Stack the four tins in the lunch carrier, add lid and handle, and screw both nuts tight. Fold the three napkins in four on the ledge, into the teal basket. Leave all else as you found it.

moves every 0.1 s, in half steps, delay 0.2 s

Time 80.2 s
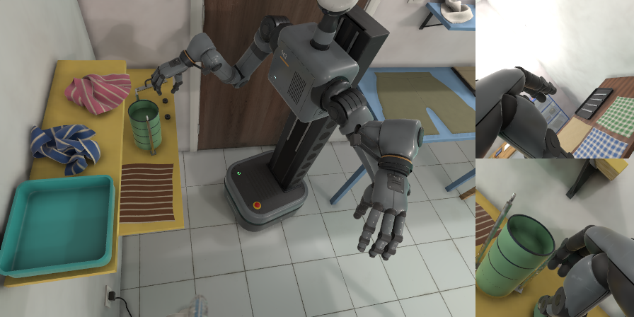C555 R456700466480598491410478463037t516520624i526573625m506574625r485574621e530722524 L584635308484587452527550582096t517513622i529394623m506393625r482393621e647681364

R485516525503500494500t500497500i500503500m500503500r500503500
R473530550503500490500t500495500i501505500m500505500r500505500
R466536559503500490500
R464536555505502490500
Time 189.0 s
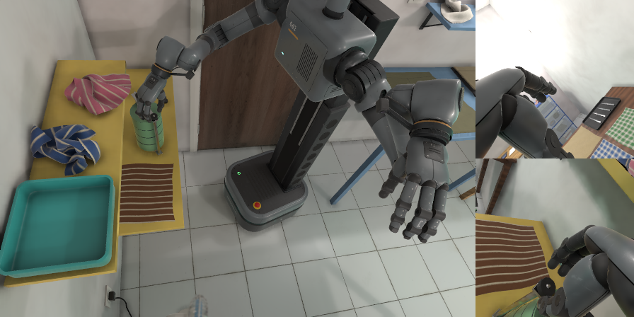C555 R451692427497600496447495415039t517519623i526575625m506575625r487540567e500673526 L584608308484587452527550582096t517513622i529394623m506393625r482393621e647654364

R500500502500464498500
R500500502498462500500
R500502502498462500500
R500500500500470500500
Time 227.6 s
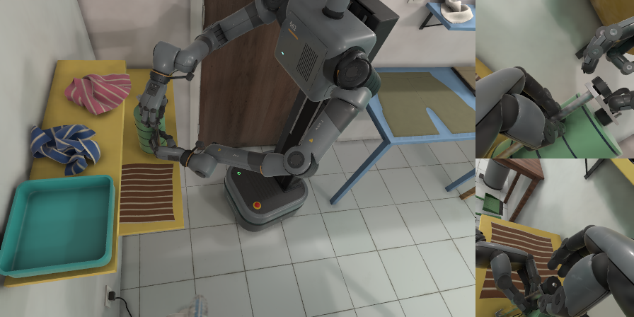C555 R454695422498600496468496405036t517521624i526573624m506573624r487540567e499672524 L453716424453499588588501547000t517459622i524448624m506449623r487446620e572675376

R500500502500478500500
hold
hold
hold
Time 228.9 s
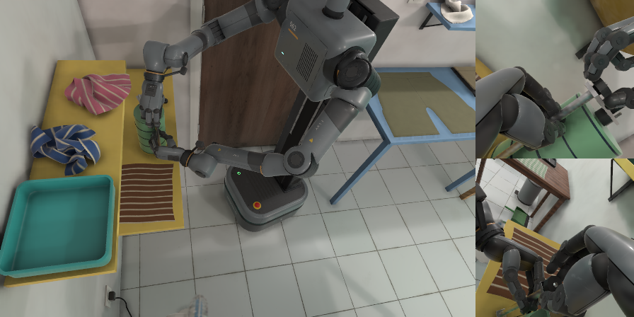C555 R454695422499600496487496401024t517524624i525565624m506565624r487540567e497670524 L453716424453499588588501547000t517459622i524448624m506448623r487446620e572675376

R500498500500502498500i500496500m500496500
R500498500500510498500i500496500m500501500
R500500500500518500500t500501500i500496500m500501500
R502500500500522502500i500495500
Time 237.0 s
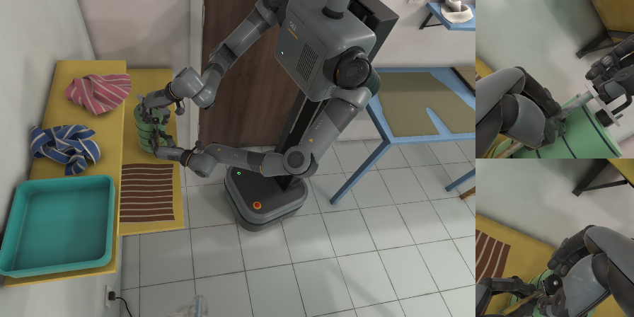C555 R453695422496600500401496514038t517519623i526574625m506574625r487540566e509679498 L453716425453499588588500547000t517459622i524447624m506448623r487445620e572674376

R500498502500470500500
R502500500500462500500e490502541
R502500500500460500500
R502500500500460500500
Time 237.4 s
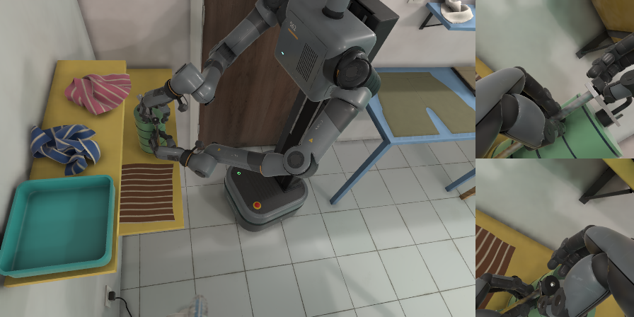C555 R453695423495600500400495496038t517519623i526574625m506574625r487540566e507680504 L453716425453499588588500547000t517459622i524447624m506449623r487445620e572674376

R500498500500462500500
R502498500500462500500
R502500500500460500500
R502500500500462500500
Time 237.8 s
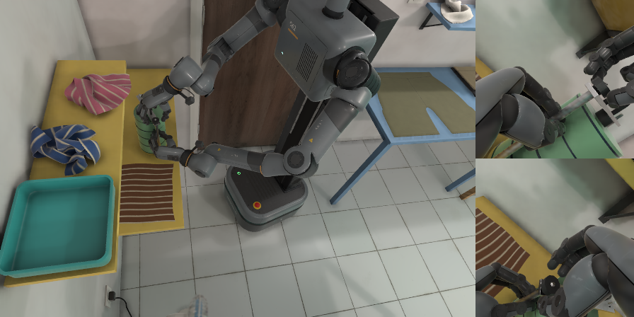C555 R453695423495600499406495467038t517519623i526574625m506574625r487540566e506680511 L453716425453499588588500547000t517459622i524447624m506449623r487445620e572674376

R500498500498462500500
R502498500498462498500
R502500502500462498500
R502500500500460500500
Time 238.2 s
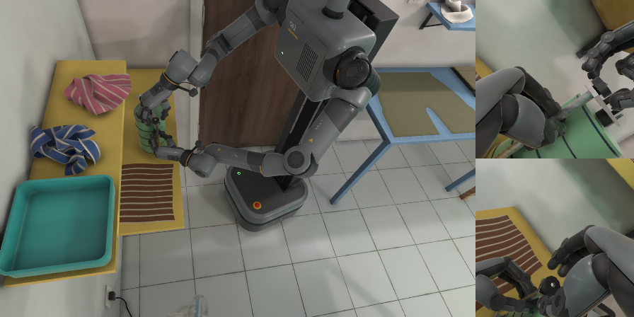C555 R453695423496600498419496441038t517519623i526574625m506574625r487540566e505679517 L453716425453499588588500547000t517459622i524447624m506449623r487445620e572674376

R500498500500460500500
R502498500500462500500
R502498500500462500500
R500500502500462500500
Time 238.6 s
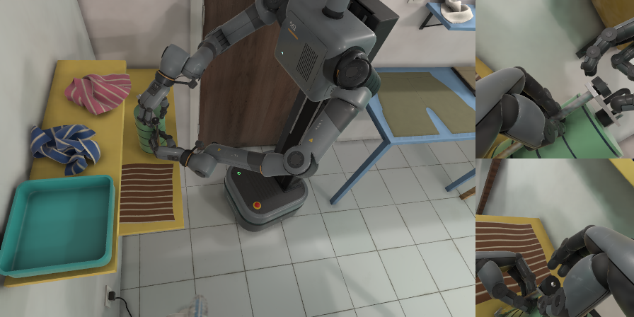C555 R453695423497600497440496420038t517519623i526574625m506574625r487540566e502676522 L453716425453499588588500547000t517459622i524447624m506449623r487445620e572674376

R500502500500462498500
R502502500500462498500
R502500500498462500500
R502502502498460500500
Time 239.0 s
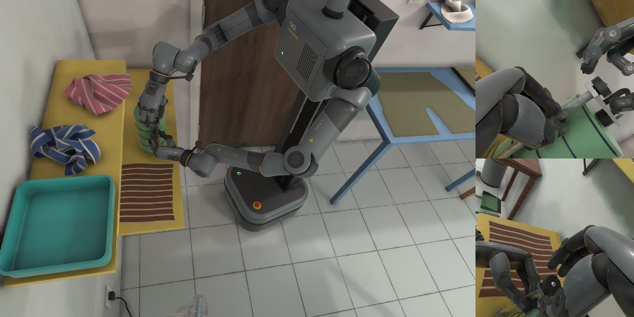C555 R454695423498600497465496406038t517519623i526574625m506574625r487540566e499673524 L453716425453499588588500547000t517459622i524447624m506449623r487445620e572674376

R500502502500462500500
R500500500500478500500
hold
hold
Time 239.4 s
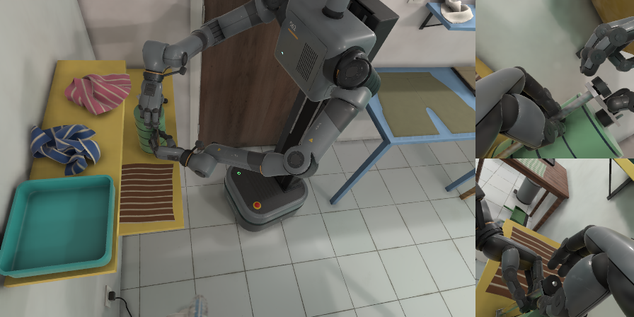C555 R453696423499600496489496401038t517519623i526574625m506574625r487540566e497670524 L453716425453499588588500547000t517459622i524447624m506449623r487445620e572674376

R502498500500500500500t500502501i500497500m500497500
Rt500504501i500495500m500495500
Rt500504500i500495500m500495500
Rt500505500i499495500m500495500
Rt500505500i499495500m500495500
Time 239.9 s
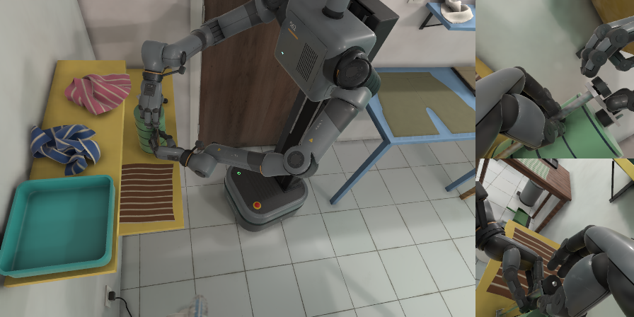C555 R454695423499600496489496401032t517522624i526570625m506570625r487540566e497670524 L453716425453499588588500547000t517459622i524447624m506449623r487445620e572674376

Rt500505500i499495500m500495500
Rt500500499i499494500m500495500
Rt500499500i499494500m500495500
Rt500499500i499494500m500495500
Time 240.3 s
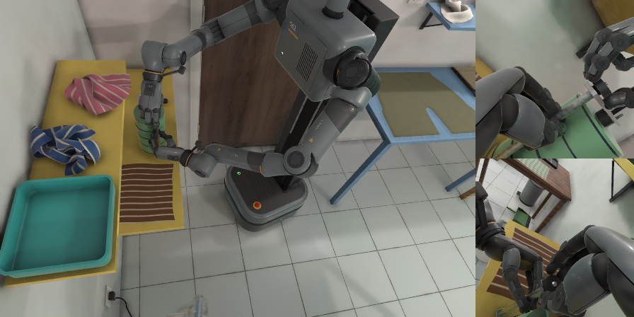C555 R454695423499600496489496401022t517526624i525564625m506564625r487540566e497670524 L453716425453499588588500547000t517459622i524447624m506449623r487445620e572674376

Rt500502500i500498500m500499500
R502500500500508500500t501514497i500494498m500496498r500501499
R502500502500518500500t502525492i499490495m500491495r500500497
R502500500500524500500t503531489i499485494m500487493
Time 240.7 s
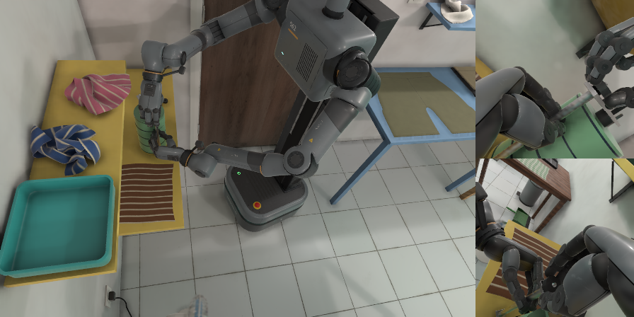C555 R454695422499600496489496401020t517524624i525561625m506561625r487540566e497670524 L453716425453499588588500547000t517459622i524447624m506449623r487445620e572674376

R500498500500524500500r500500497
R500498500500524500500t503526491i499486495m500487494r500500497
R500498500500524500500t503520494i499490497m500489496r500500497
R500498500500522500500r500500497
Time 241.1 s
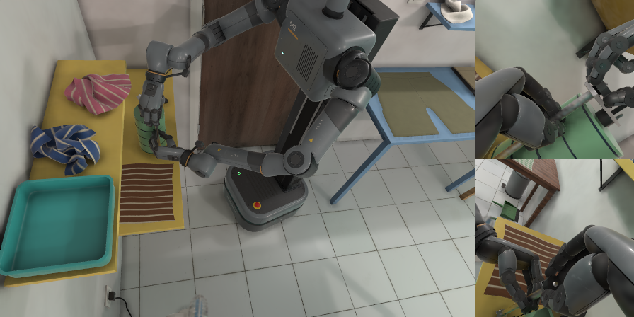C555 R454695423499600496472496404016t516528623i525559624m506561624r487540563e499672524 L453716425453499588588500547000t517458622i524447624m506449623r487445620e572674376

R500498502500520500500r500500497
R500498502500514500500m500489495
hold
Rt504523492i499488495m500488494r500501499
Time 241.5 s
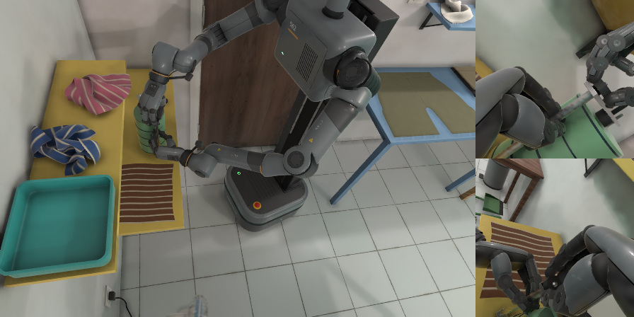C555 R454695423499600496458496409016t516528623i525560625m506561625r487540559e500674524 L453716424453499588588500547000t517458622i524447624m506449623r487445620e572674376

Rt504526491i499486495m500486494
R502500500500502502500t504529489i499485494m500485493r500501499
R502498500500510502500r500501499
R502498502500518500500t504526491i499487495m500487494r500501499
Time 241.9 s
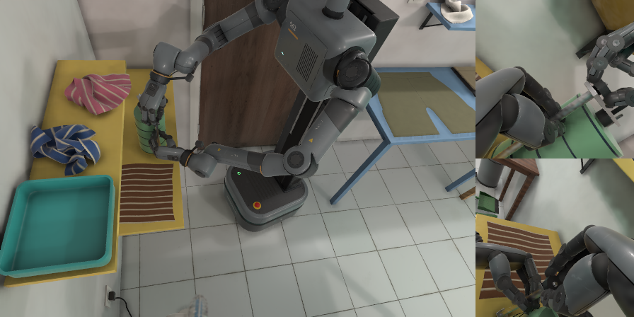C555 R454695423499600496456496410016t516528623i525559625m506561625r487541558e501674524 L453716425453499588588500547000t517458622i524447624m506449623r487445620e572674376

R500498502500522500500t503520494i499489496m500489495r500501499
R500500502500524500500r500501499
R500500500500524500500
R502500502502524500500t503522493
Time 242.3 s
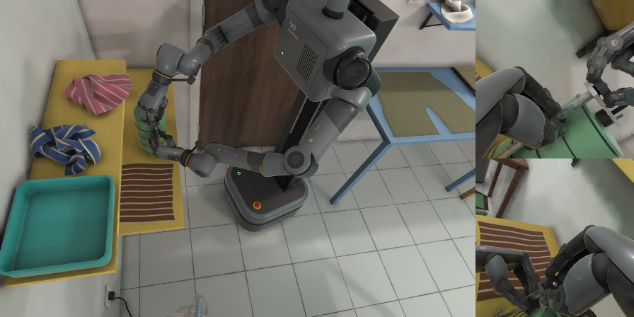C555 R453695423497600496445495417016t517528623i525559625m506561625r486542556e502676523 L453716425453499588588500547000t517458622i524447624m506449623r487445620e572674376

R502498502502522500500t503521494
R500498502500522500500t503522493
Rt504525492i499487495m500487494
R502500502500504500500t504528490i499486494m500486493
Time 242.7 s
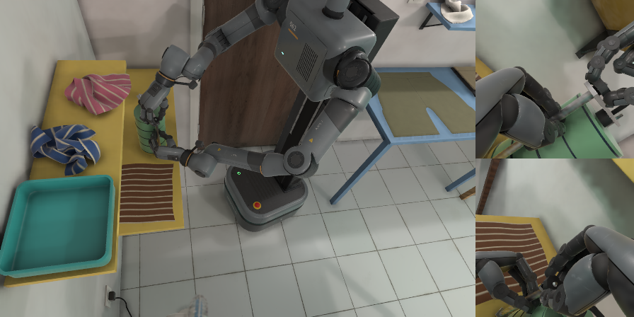C555 R453695423497600497433496426016t517528623i525559625m506561625r486543556e503677521 L453716425453499588588500547000t517459622i524447624m506449623r487445620e572674376

Rt504529489i499485494m500485493
hold
R500498502500502500500
R500498502500510500500
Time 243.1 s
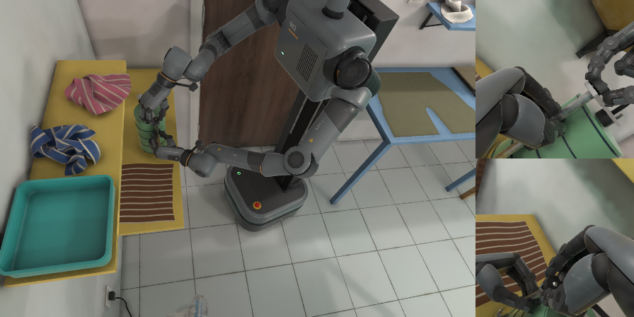C555 R453695423497600497428496431015t517528623i525559625m506561625r486543556e504678520 L453716425453499588588500547000t517459622i524447624m506449623r487445620e572674376

R500500502500518500500
R502500500500522500500
R502498502502524500500e499500488
R500498502502524500500
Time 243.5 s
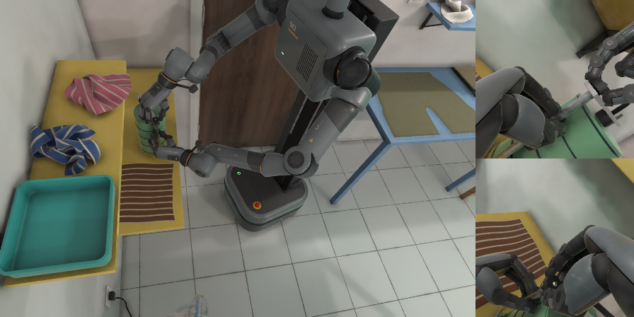C555 R453695423497600497421496439015t517528623i525559625m506561625r486543556e505679518 L453716425453499588588500547000t517459622i524447624m506449623r487445620e572674376

R500500502500522500500
R502500502500522500500
R502498502500522500500
R500500502500514500500
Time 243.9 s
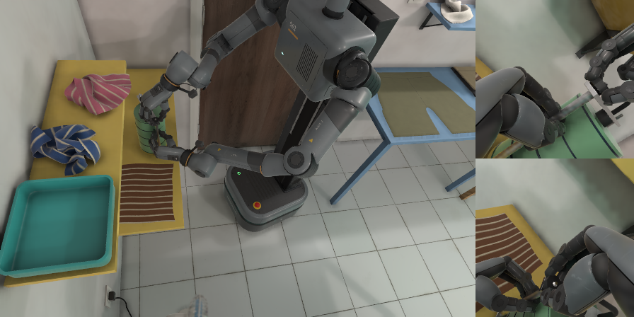C555 R453695423496600498413496452015t517528623i525559625m506561625r486543556e505679516 L453716425453499588588500547000t517459622i524447624m506449623r487445620e572675376

hold
R502500502502502500500
hold
hold
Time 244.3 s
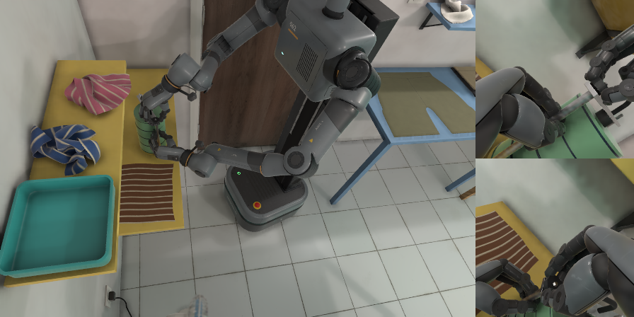C555 R453695423496600498409495459015t516529623i525559625m506562625r486543556e506680514 L453716425453499588588500547000t517459622i524447624m506449623r487445620e572675376

R500498502500514500500
R500498504500526500500
R502498504500532500500
R502500502500534500500t506528489m500483491
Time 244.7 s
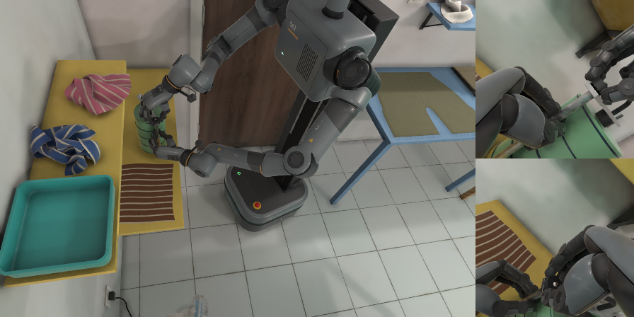C555 R453695423495600498405495468015t516528623i525559624m506562625r486543556e506680512 L453716425453499588588500547000t517459622i524447624m506449623r487445620e572674376

R500500502502534500500
R500500504502534498500
R502500504502536498500t507528490i499488495m500481490
R502500504500534498500
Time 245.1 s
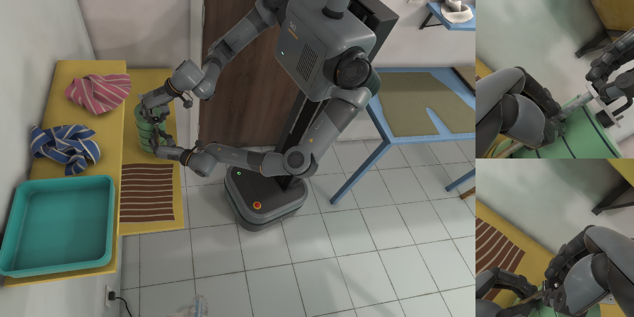C555 R453695423495600499401495488015t515529623i524558624m506563626r486543556e507680507 L453716425453499588588500547000t517459622i524447624m506449623r487445620e572674376

R502502504500522500500
hold
R501502506t505526490i499493498m500478489
hold
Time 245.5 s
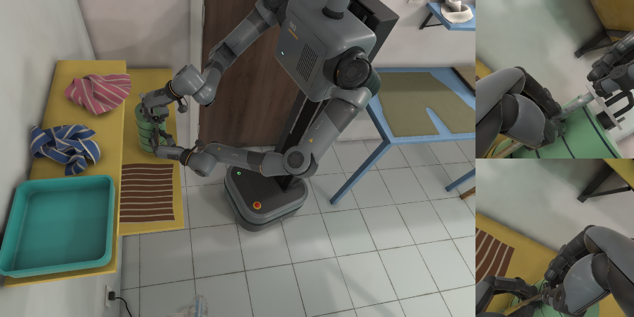C555 R453695422494600499400494506013t517530623i524554623m506565626r486543556e508680501 L453716425453499588588500547000t517459622i524447624m506449623r487445620e571674376

Rt504520493i500495498m500483492
Rt501507498i500498499m500494498
Rt500499500i500500499m500501500
Rt500499500i500501500m500501500
Rt500498500i500501500m500502500
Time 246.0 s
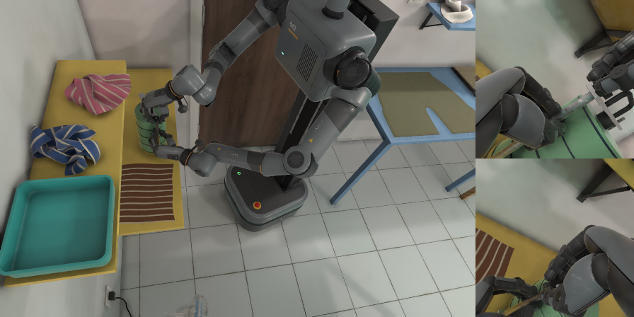C555 R453695422494600500400494506015t517529623i524556623m506566626r486543556e508680501 L453716425453499588588500547000t517459622i524447624m506449623r487445620e572675376

Rt500498500i500502500m500502500
Rt500495500i501507500m500505499r500499502
R499502506502500498500t500492500i502516500m500507498r500499505
Rt500494500i502518500r500500506
Ri501513500m500503499r500499505
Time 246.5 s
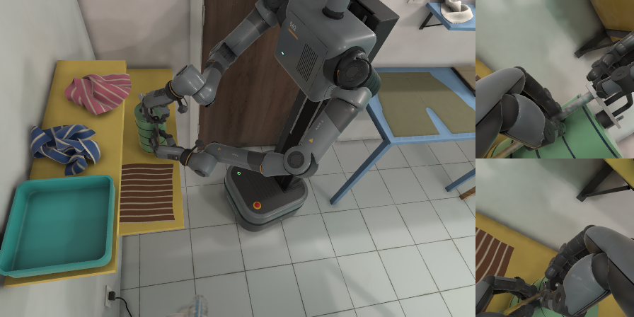C555 R453695423495600500400495507021t517526623i525559623m506569626r486543556e508680501 L453716425453499588588500547000t517459622i524447624m506449623r487445620e572675376

Ri500503501r500499505
R502500498i500498501m500499500r500499504
Rr500499503
hold
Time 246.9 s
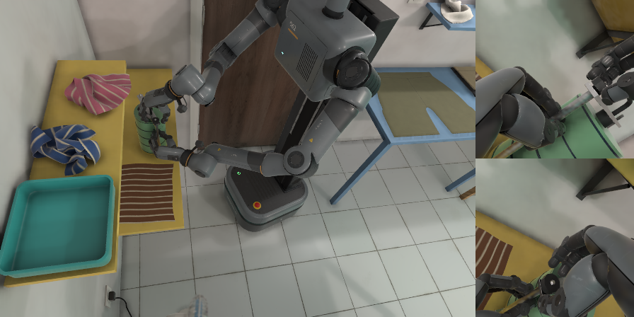C555 R453695423495600501400495507038t517520623i526576624m506574624r487541564e508680501 L453716425453499588588500547000t517458622i524447624m506449623r487445620e572674376

hold
R500496500r500500501
R500492500500498500500
R502494500500486500500
R502498500500470500500e491500531
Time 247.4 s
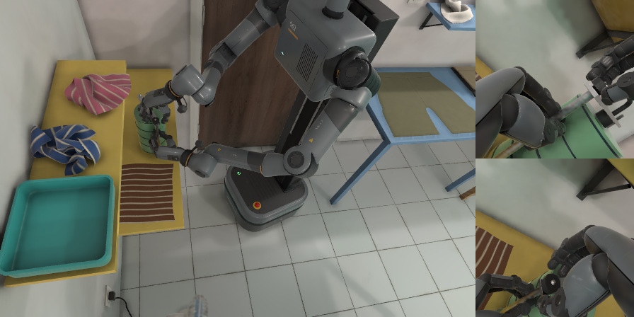C555 R453695423495600501400495507037t517520623i526573625m506573624r487540567e508680501 L453716425453499588588500547000t517458622i524447624m506449623r487445620e572674376

R502500500500462500500
R500500500500462500500
R500500500500464500500
R502500500500464500500
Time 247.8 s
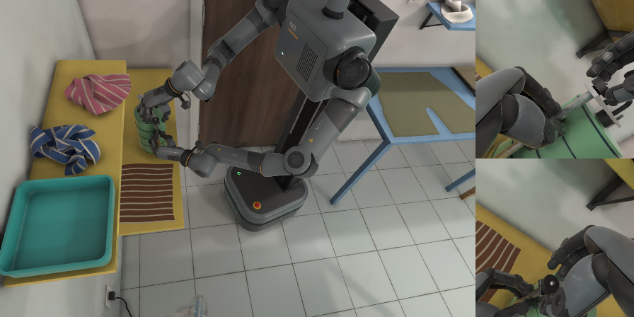C555 R453695423495600500401495488037t517520623i526573625m506573624r487540567e507680506 L453716425453499588588500547000t517458622i524447624m506449623r487445620e572675376

R502500500500462500500
R502498500500462500500
R502498500498464498500
R502498498498464498500
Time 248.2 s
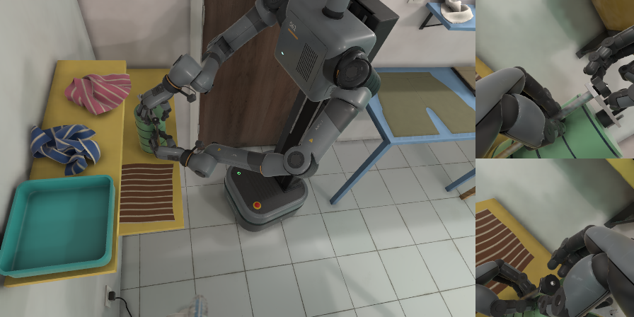C555 R453695423495600499409495458037t517520623i526573625m506573624r487540567e505679514 L453716425453499588588500547000t517458622i524447624m506449623r487445620e572675376

R500500500500462500500
R500500500500462500500
R500498500500464500500
R502498500500464500500e486484523
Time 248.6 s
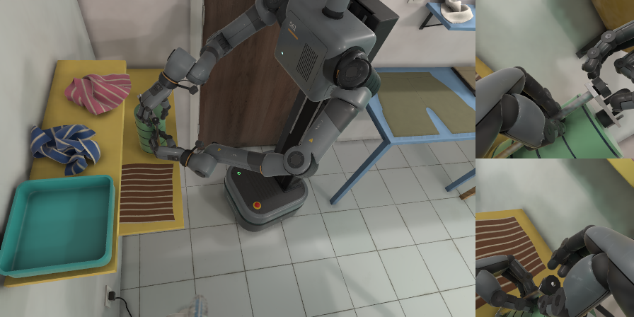C555 R453695423496600498424496435037t517520623i526573625m506573624r487540567e504678519 L453716425453499588588500547000t517458622i524447624m506449623r487445620e572675376

R502498500498462500500
R502500500498462500500
R500500500500464500500
R500502500500464500500
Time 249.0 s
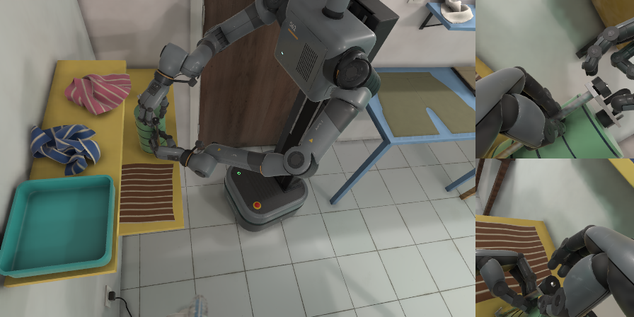C555 R454694423497600497442496419037t517520623i526573625m506573624r487540567e502675523 L453716425453499588588500547000t517458622i524447624m506449623r487445620e572675376

R502502500500464498500
R502502500500464498500
R502500500500464500500
R500500500500466500500
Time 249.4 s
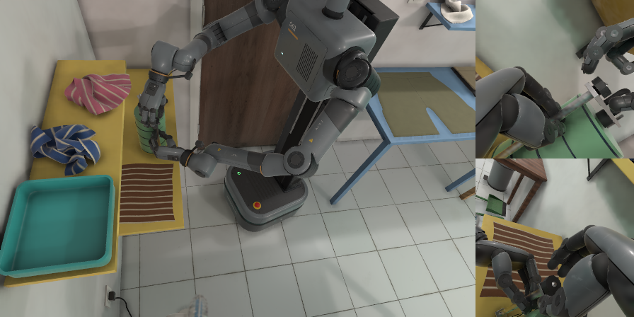C555 R454695423499600496470496405037t517520623i526573625m506573624r487540567e498671525 L453716425453499588588500547000t517458622i524447624m506449623r487445620e572675376

R500500502500478500500
hold
hold
R502500498500500500500t500502500i500498500m500498500
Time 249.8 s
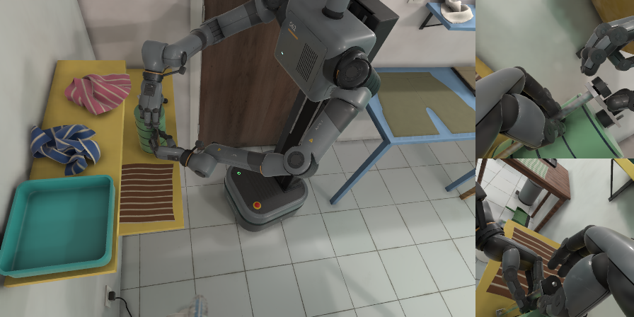C555 R454695423499600496489496401037t517520623i526573625m506573624r487540567e496669524 L453716425453499588588500547000t517458622i524447624m506449623r487445620e572675376

Rt500504500i500495500m500495500
hold
Rt500503500i500495500m500495500
Rt500498500i500495500m500495500
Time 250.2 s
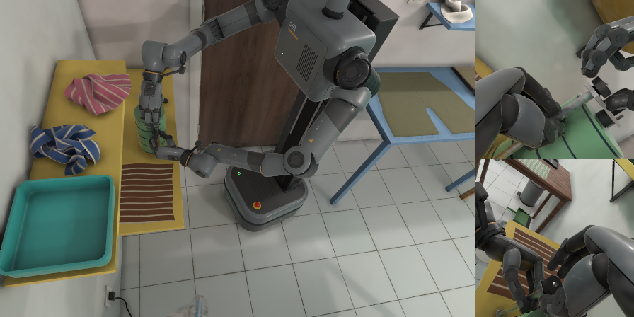C555 R454695423499600496489496401030t517523623i526570625m506569624r487540567e496669524 L453716425453499588588500547000t517458622i524447624m506449623r487445620e572675376

Ri500495500m500495500
Ri500495500m500495500
Ri500495500m500495500
Ri500495500m500495500
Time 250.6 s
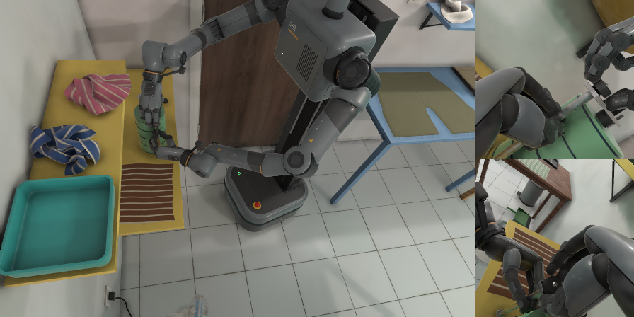C555 R454695423499600496489496401026t517521623i525564625m506563624r487540567e496669524 L453716425453499588588500547000t517458622i524447624m506449623r487445620e572675376

R500500500500502500500i500495500m500501500
R500500502500514500500i500495500m500501500
R502500502500526500500t500504500i500498499m500497499
R502500502500534500500t501513498i500494497m500492497r500500498
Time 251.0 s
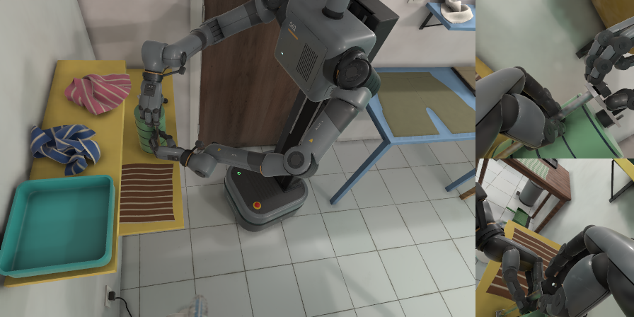C555 R454695422499600496485496401024t517521623i525559625m506562625r487540567e497670524 L453716425453499588588500547000t517458622i524447624m506449623r487445620e572675376

R500500502500536500500t502523494i499489495m500487494r500500497
R500500502500534500500t503527491i499487495m500485493r500500497
R500500502500534500500m500484493r500500497
R500500502500534500500t503526492i499486495m500483493r500500497
